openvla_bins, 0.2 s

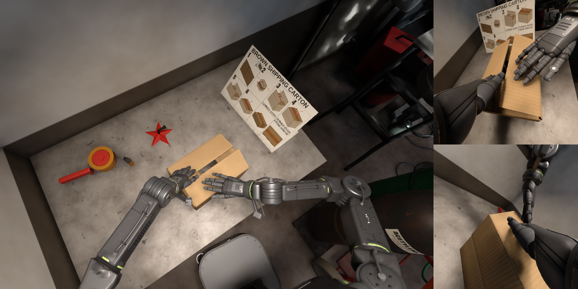R 27 180 863, -31 28 91, -92 -33 -21, 24, tips 46 87 62, 22 118 85, 4 129 85, -10 121 82, -34 103 71. L -111 170 815, 9 64 76, -22 76 -61, 27, tips 47 -87 63, 24 -121 80, 2 -133 81, -15 -122 81, -33 -103 71. Base. Camera 1821, 8 -34 -94

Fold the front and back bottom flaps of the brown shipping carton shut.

129 127 137 128 129 134 74 128 128 128 128 128 128 128 127 129 127 128 128 128 128 128 129 131 133 128 128 128 73 128 128 128 128 128 128 129 129 130 128 128 128 128 128 128 128 128 128
